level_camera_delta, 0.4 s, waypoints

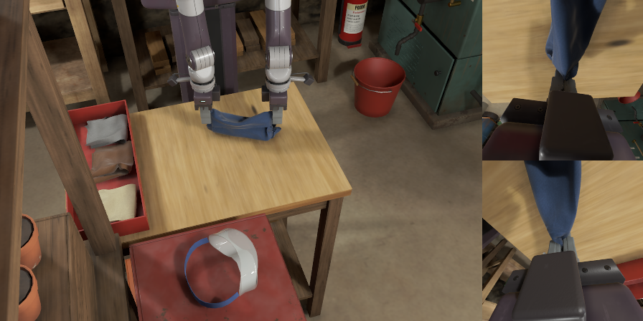R -132 1016 1108, -1 100 1, -1 1 -100, 8. L 80 1016 1101, 1 100 -1, 2 1 100, 6. Base. Camera 1874, -2 74 68, 100 3 0

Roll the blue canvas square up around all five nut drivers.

R500502492501500500501 L500504492500500500499 B500500500
